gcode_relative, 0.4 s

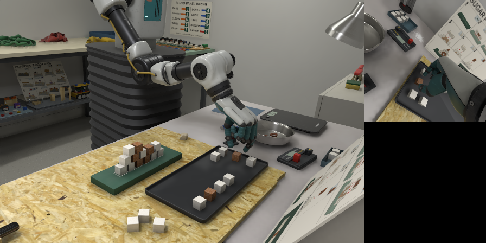R 645 -152 60, 0 0 -100, 97 25 0, 15, tips 15 26 124, 16 68 126, 6 44 74, -10 40 66, -22 39 60. Base. Camera 1059 -803 399, -65 67 -35, 70 71 6

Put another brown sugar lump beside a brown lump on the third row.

G91 G1 X-0.7 Y0.0 Z-22.0 A0.0 B0.1 C0.5 S14.9
